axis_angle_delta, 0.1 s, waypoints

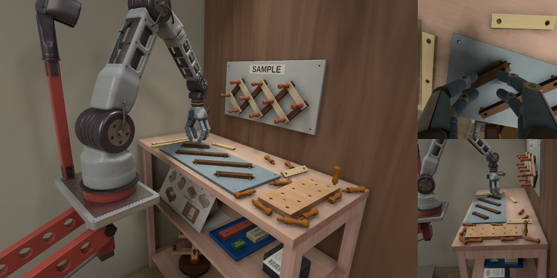R 766 106 64, 0 -2 -100, 16 -99 2, 33, tips 18 -24 147, 18 25 147, -18 25 147, -18 -25 146. Base. Camera 18 -700 371, 69 67 -28, 70 -71 2

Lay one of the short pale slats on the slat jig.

position: 5.1 -0.7 -0.4; rotation: 0.02 0.00 1.00 37.1; gripper: 3.2; thumb: 0.0 0.0 0.0; index: 0.0 -0.1 0.0; middle: 0.0 -0.1 0.0; ring: 0.0 -0.1 0.0
base: 0.0 0.0 0.0
